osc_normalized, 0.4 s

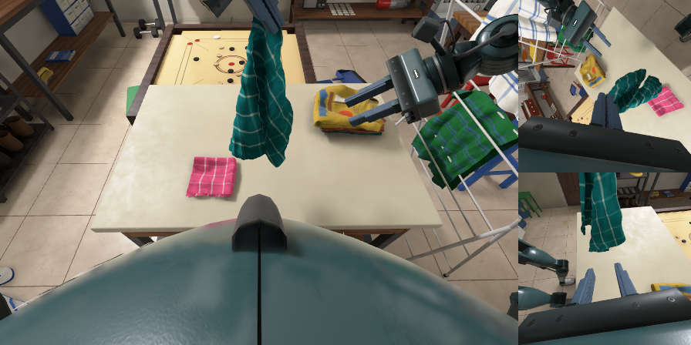R 459 -182 1047, 10 77 -63, 98 2 18, 36. L 456 -17 1206, 30 -49 -82, -42 70 -58, 2. Base. Head 0 55. Camera 101 0 1352, 57 0 -82, 0 -100 0

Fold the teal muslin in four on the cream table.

[-0.013, -0.007, -0.020, 0.042, 0.013, -0.014, 0.35, 0.000, 0.000, 0.000, 0.000, 0.000, 0.000, 1.00, 0.000, 0.000, 0.000, 0.000, 0.000]
